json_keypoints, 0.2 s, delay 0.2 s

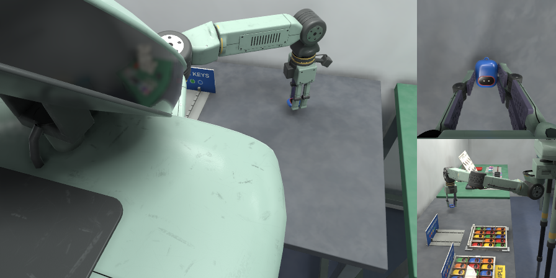R 793 -165 56, 2 0 -100, -88 -47 -2, 39. Base. Camera 28 -193 736, 60 27 -75, 31 -95 -9
{"arm": {"points": [791.2, -165.4, 176.4, 819.5, -151.5, 56.9, 767.4, -179.4, 55.9]}, "base": [0.0, 0.0, 0.000]}

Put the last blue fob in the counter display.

{"arm": {"points": [741.4, -75.5, 186.6, 761.6, -57.6, 66.7, 721.5, -92.8, 66.5]}, "base": [-0.1, 0.0, 0.000]}
